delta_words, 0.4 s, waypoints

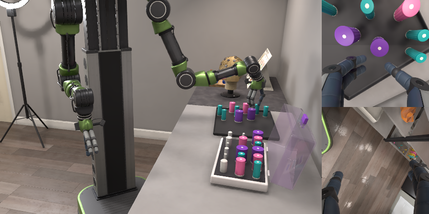R -301 603 1154, 21 87 -45, 37 -49 -79, 126, tips 0 -75 146, 12 74 147, -12 74 147. L 524 530 1577, -1 100 -1, 83 1 55, 36, tips 0 27 145, 12 -26 147, -12 -26 147. Base. Camera 636, 0 33 94, 100 0 0

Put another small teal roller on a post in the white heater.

R right 0i500500500m500500500 L right 48 down 13 away 109 tipaway 1 ccw 1 tipright 1 close 1t500500500i500500500m500500500 B500500500
